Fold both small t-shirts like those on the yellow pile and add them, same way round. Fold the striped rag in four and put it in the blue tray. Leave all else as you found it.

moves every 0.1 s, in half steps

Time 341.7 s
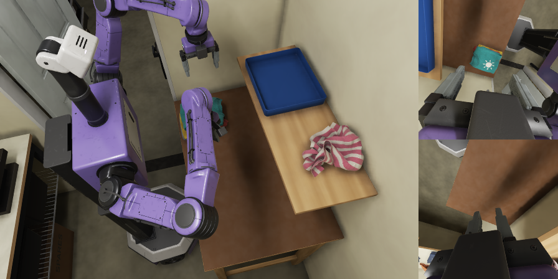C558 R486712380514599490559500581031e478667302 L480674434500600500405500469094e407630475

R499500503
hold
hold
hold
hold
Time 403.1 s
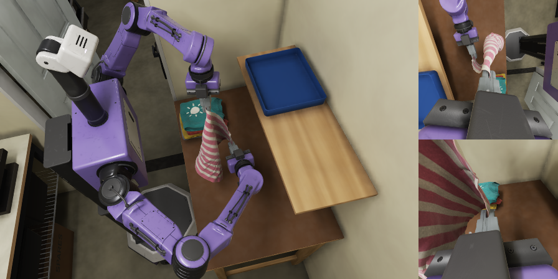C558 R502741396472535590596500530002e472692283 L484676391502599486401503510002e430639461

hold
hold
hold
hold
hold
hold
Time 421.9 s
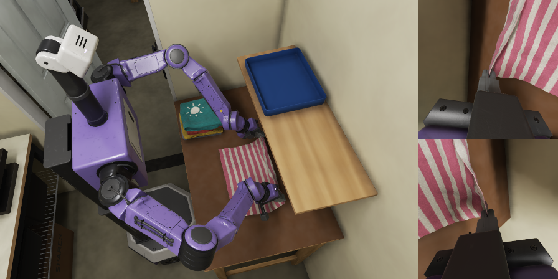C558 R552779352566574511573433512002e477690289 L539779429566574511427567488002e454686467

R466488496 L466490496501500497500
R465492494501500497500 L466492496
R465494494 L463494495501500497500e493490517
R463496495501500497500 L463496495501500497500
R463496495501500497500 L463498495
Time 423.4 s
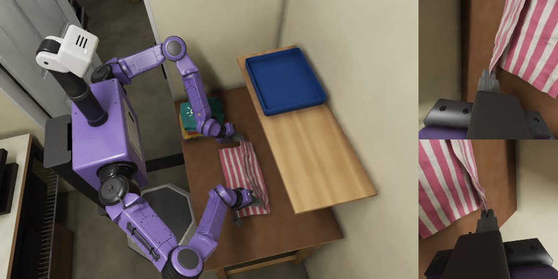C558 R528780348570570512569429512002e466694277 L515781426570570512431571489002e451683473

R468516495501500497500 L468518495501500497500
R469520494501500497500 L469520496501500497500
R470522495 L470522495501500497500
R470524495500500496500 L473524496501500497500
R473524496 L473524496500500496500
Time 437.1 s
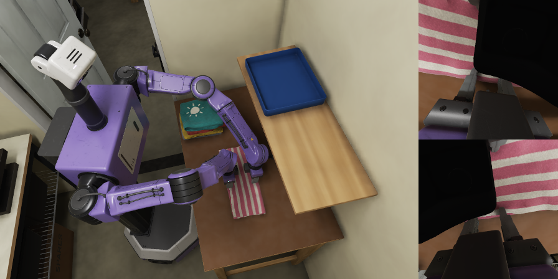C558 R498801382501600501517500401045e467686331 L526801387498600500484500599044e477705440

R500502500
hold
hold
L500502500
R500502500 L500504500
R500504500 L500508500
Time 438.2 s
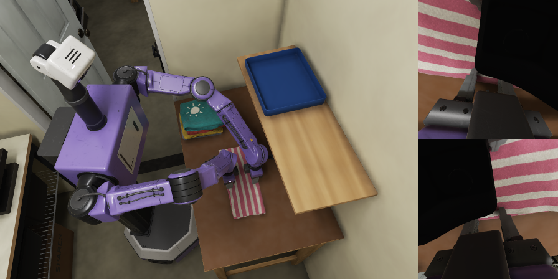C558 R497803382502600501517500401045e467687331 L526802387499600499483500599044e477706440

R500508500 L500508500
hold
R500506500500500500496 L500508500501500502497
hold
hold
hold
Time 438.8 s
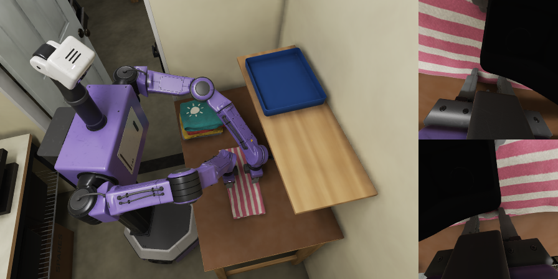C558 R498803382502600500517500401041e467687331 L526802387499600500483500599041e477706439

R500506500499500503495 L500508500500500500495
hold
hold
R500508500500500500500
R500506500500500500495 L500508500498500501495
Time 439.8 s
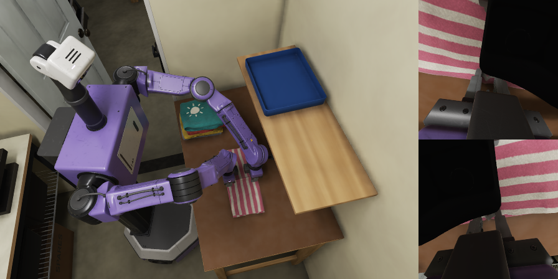C558 R498803382502600500517500401028e467687332 L526802387499600500483500599027e477706440

hold
hold
R500506500500500500495 L500510500500500500495
hold
R500508500 L500508500
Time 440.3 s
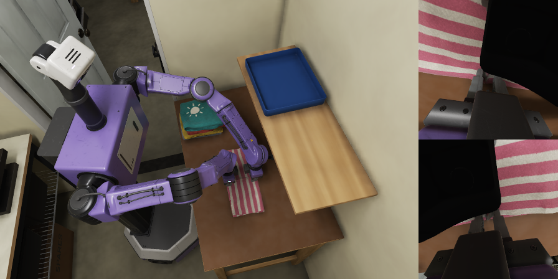C558 R497803382502600501517500401023e467687331 L526802387499600500483500598023e477706439

hold
R500508500501500502495 L500508500498500501495
hold
R500506500
R500506500498500501500
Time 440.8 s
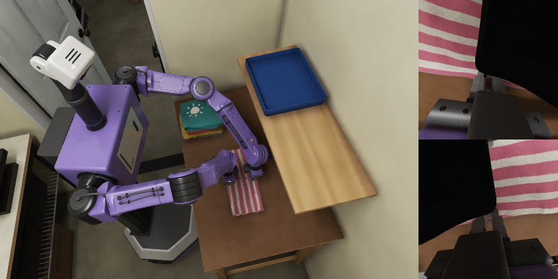C558 R497803382502600501516500401019e467687331 L526802387499600499483500598018e477706440

R500508500498500501495 L499508498501500502495
hold
hold
R499506498 L500510500
R499506498500500500493 L500510500500502500493
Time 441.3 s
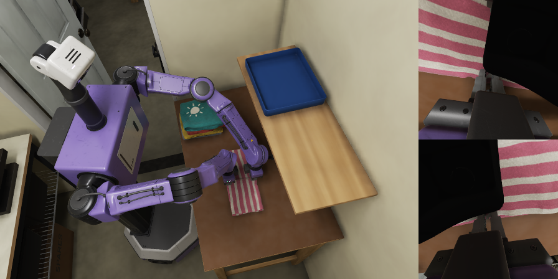C558 R497803382502600500516500401005e467687332 L527802387499600500483500598007e477706439

R501508497500500500493 L499508498500502500493
R502508499501500502495
hold
L500510500
hold
R500506500
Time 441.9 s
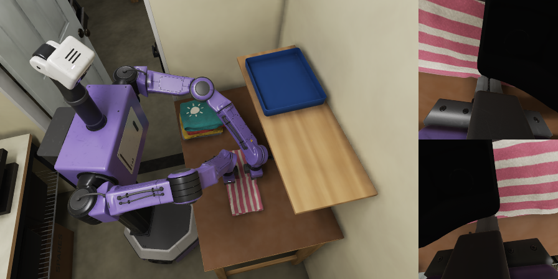C558 R497803382501600501516500401003e467687331 L527802387499600500483500599007e477706439

hold
L498508501
R502508499
hold
L500510500
R500506500
hold
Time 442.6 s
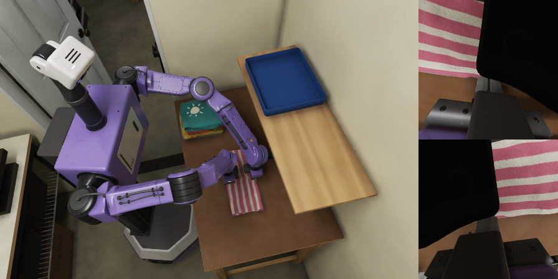C558 R497803382501600501516500401003e467687331 L527802387499600500483500599007e477706439

hold
R502508499
L500508500
hold
hold
R500506500 L500510500
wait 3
R502508499
L498508501
hold
L500510500
hold
R500506500
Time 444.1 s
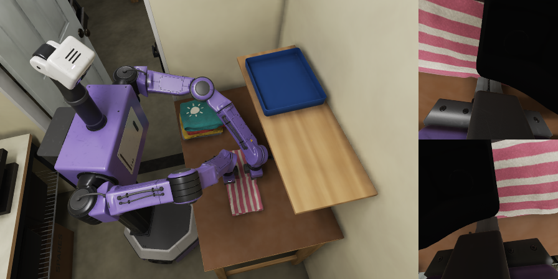C558 R497803382501600501516500401003e467687331 L526802387499600500483500599007e477706439

hold
hold
R502508499
L500508500
hold
hold
R500506500 L500510500
hold
hold
R502508499
hold
hold
L500508500
hold
L500510500
R500506500
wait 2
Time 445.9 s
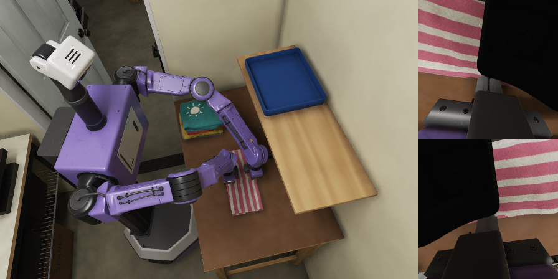C558 R497803382501600501516500401003e467687332 L526802387499600500483500599007e477706439

R502508499
hold
L500508500
hold
L500510500
R500506500
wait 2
R500500500499500498500 L500502500
R499490498 L500494500
R499478498500498496500 L500480500499500498500
R499464498501498493500 L500466500
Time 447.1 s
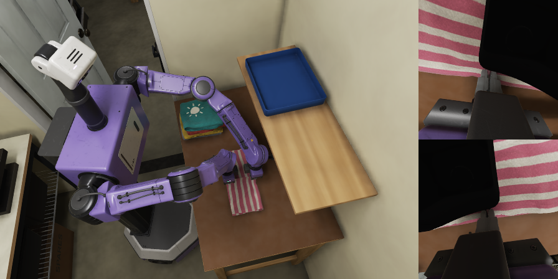C558 R498801382503600500516500401003e467685332 L527802387499600500483500599006e477705440

R498458501502500490500 L498456501499500494500
R498456501502500490500 L497456499501500493500
R498458501502500492500 L500458500502500490500
R500458500502500492500e489458497 L502458499502498490500
R500458500502500490500e486454499 L501458502502500490500
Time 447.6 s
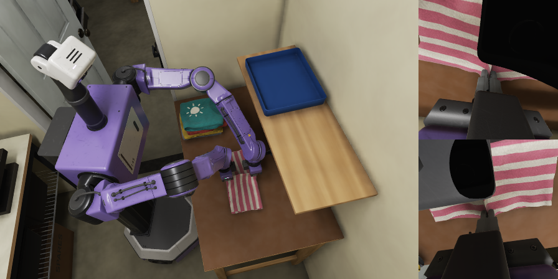C558 R497792382510599502517500401003e465674332 L526792387505600500483501599006e478696444

R497458499502500490500e486456499 L500456500502500490500
R496456500500500491500e485458501 L498458501502500492500
R496458500501500493500 L497458499502500492500
R497458499501500493500 L497458499502500492500
R496458497501500493500 L497458499501500493500e498470513
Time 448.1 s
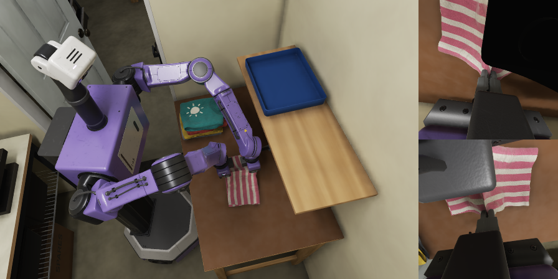C558 R497782382517598503517500401003e461664332 L526782387512599502483500599006e478687446

R495458498501500493500 L496458500501500493500e497474515
R491458500501500493500 L493458499501500493500
R488460499502500495500 L490458498501500493500
R486460499502500495500 L486462496502500495500
R480464497 L482464496
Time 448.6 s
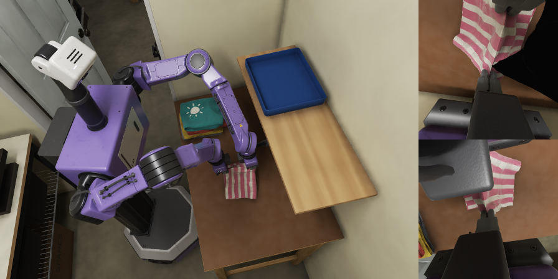C558 R495772381523597504517500401003e456655332 L524773386517598502483501599006e477680449

R477466494 L478466496
R475468495 L476466497
R473466496 L473468496
R471468497e483474484 L473466496
R472466494e483474482 L473468496
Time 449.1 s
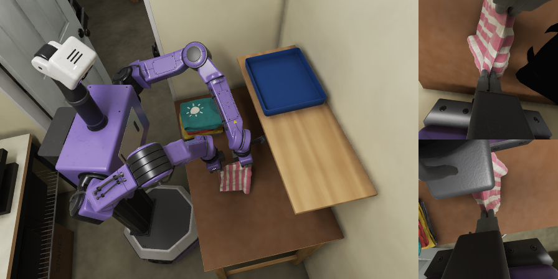C558 R490765380523597504517500401003e451648330 L519765385518598503483501599006e475673451

R474466494498498501500e482476480 L474466498500498500500
R474466494498496501500e481476481 L474466498498496501500
R474468494498494501500e481478481 L475466500498494501500
R475466495498492501500e480478479 L476466502497492499500
R477466494496492500500e480480479 L474466502497492499500
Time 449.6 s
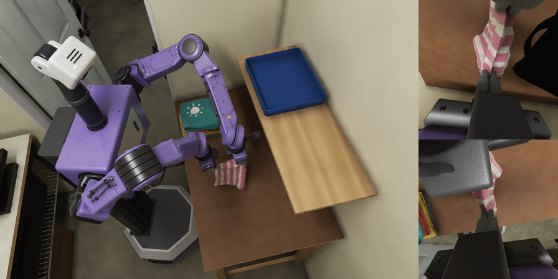C558 R484757379523597504520499402003e447642325 L513758385518598502480502598006e473667453

R476466493496492500500 L474466502497492499500
R476466493497492499500 L474466502498492501500
R476466493498492501500 L476466502498492501500
R477466494498492501500 L476466502498492501500e487478514
R477468494498492501500 L476466502498492501500e487480514
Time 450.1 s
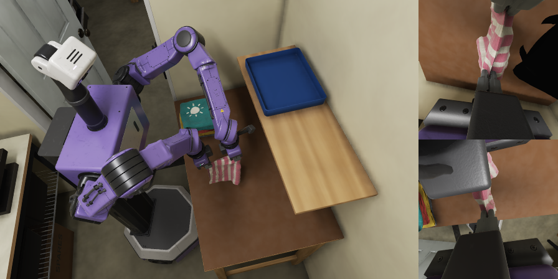C558 R479749378523597503526497404003e442638320 L507750386518598501474504596006e469661456

R481474494497494499500 L480472504500492500500e490482510
R485480497497494499500 L484478504500494500500
R490488498 L491488500
hold
hold
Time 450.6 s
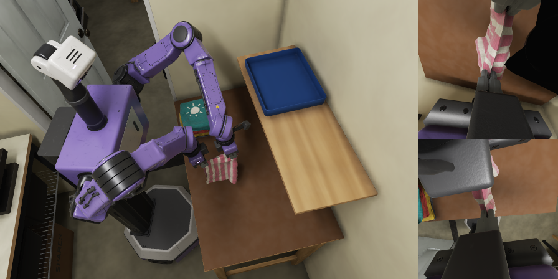C558 R475745377523597503530496405003e439635318 L504746386517598501470504595006e468658458

hold
hold
hold
hold
hold
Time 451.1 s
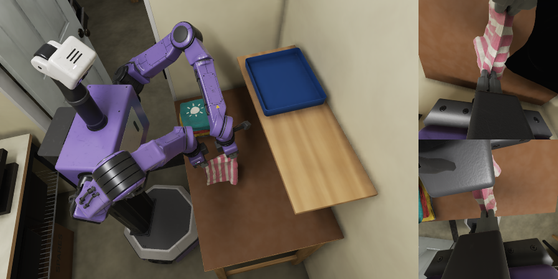C558 R476745377523597503530496405003e439635318 L504746386517598501470504595006e468658458

hold
hold
hold
hold
hold
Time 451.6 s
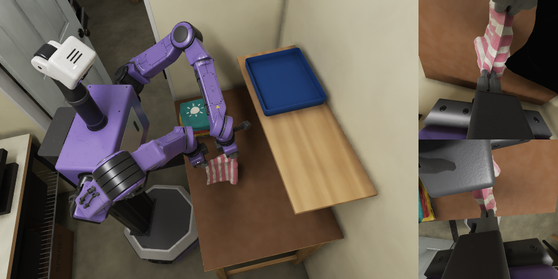C558 R476745377523597503530496405003e439635318 L504746386517598501470504595006e468658458

hold
R499488498498496501500 L499488503499496498500
R500476496498492501500 L496476505496492497500
R499458494496488500500 L493458508496486497500
R496448493495484498500e486496460 L489448508495482498500
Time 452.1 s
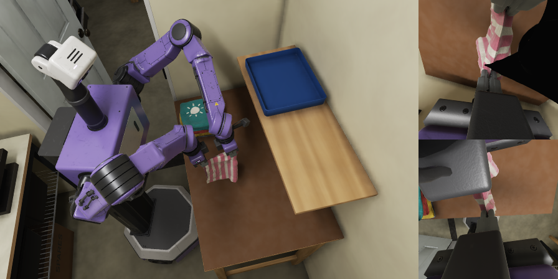C558 R476743376523597503533495406003e438635315 L504743386518598501467505594006e466656459

R496442493495480498500 L488440511495480498500
R498440492495478498500 L488438511495480498500
R500440491493478499500 L489438513495480498500
R500440491493480499500 L490440512495480498490
R501440493493480499500 L490440512494478497500e470474520
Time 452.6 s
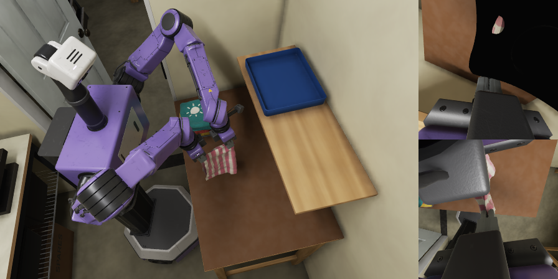C558 R475728374524597502548490413003e434634306 L501728389520598499452511587002e459649464

R502440495494480497500 L489440513494478497500e472476520
R503438494494478497500 L489438513494478497500e470478520
R505438493494478497500 L490438512495480498500
R503438494492480498500 L492438511495480498500
R503438494492480498500e488500482 L492438511494480497500
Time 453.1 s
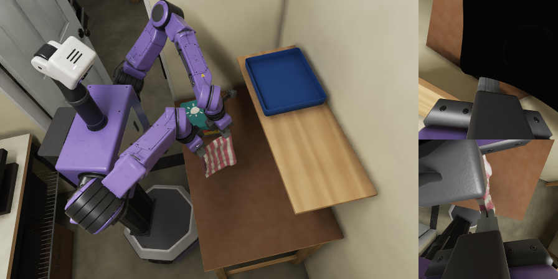C558 R476714373526597502562485423003e430633300 L498715392522597497439516577002e452643468

R504438495492480498500 L490440512494480497500
R504440495492478498500 L489440513494478497500
R507440496492480498500 L490440512492478498500
R507440496492480498500 L490438512492478498500
R509438495492480498500 L490438512492480498500
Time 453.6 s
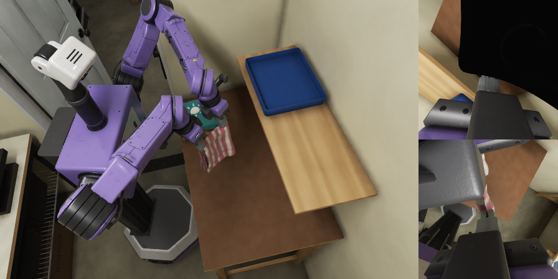C558 R477702372528596500572479433003e427633297 L496702394525597496428522566002e444638471

R507438496489478497500e495498496 L490438510492480498500
R507438496489480497500 L490440510492480498500e473490512
R508438498489480497500 L491438509491478496500e480496518
R510438497491480496500 L492438511491478496500e488504520
R511440499491478496500 L492438511491480496500e492504520
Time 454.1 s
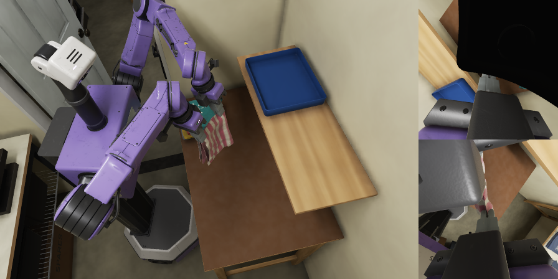C558 R479688371530595498581473447003e426632297 L494688396529596493419528552002e438636474

R512442498490480494500 L491442509489480497500e494506519
R512442498488480495500 L493442508488480495500e495506516
R512442498487480493500 L493442508490480494500e495508516
R512442498487480493500 L491442509490480494500e496506514
R513442500487480493500 L491442509490480494500e497506511
